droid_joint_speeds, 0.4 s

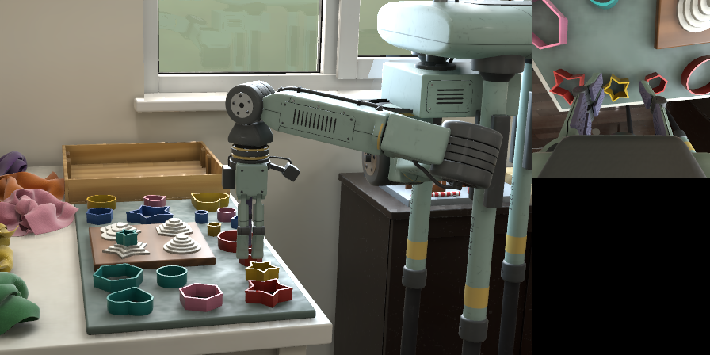R joints -90 102 72 127 -110 -96 -33, 554 146 77, 1 0 -100, -12 -99 0, 59. Torso joints 618. Base. Camera 872 1527 547, -24 -94 -24, -97 24 2

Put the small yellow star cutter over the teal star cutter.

[-0.16, -0.07, 0.02, 0.12, 0.06, 0.00, 0.03, 0.51, 0.000, 0.000, 0.000, 0.000]
